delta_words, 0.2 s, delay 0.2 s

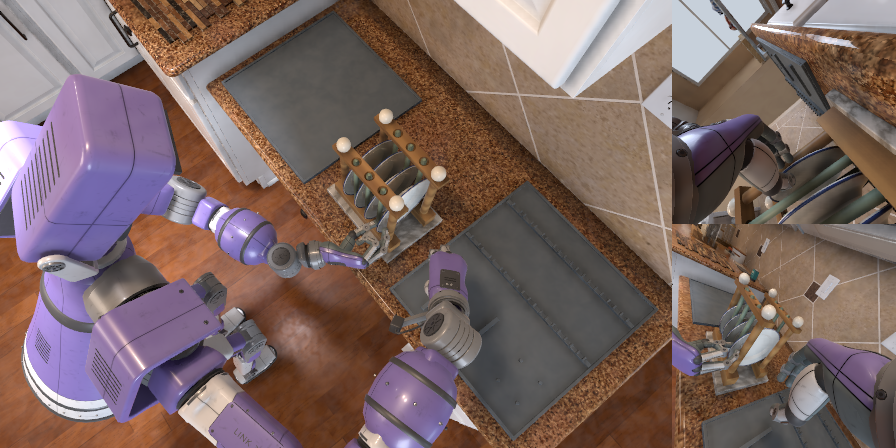R 150 891 203, 3 98 17, 19 -17 97, 33, tips 15 23 124, 23 71 126, 6 71 125, -10 40 66. L 48 984 329, 69 -10 71, -72 -1 69, 13, tips 15 -32 124, 24 -61 125, 7 -61 126, -10 -40 65. Base. Camera 1118, -5 94 33, 100 5 0

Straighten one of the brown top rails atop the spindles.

R right 0 open 1t500500500m500500500r500500500 L left 27 up 2 near 23 cw 1 open 6t500504500i499495501m499494500r500500502 B500500500
